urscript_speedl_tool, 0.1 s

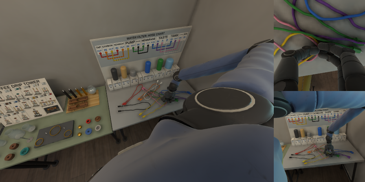R 325 895 555, 0 100 0, 100 0 1, 0, tips 0 -11 160, 15 5 160, -15 7 161. Base. Head -34 52. Camera 904, 0 79 62, 100 0 0

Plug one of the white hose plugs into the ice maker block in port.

speedl(in_tool([0.000, 0.000, 0.000, 0.00, 0.00, 0.00]), a=5)
rq_move(255)
set_thumb([0.000, -0.002, -0.013])
set_index([0.000, -0.010, -0.001])
set_middle([0.000, 0.000, 0.000])
set_base([0.000, 0.000, 0.00])
set_head([0.00, 0.00])
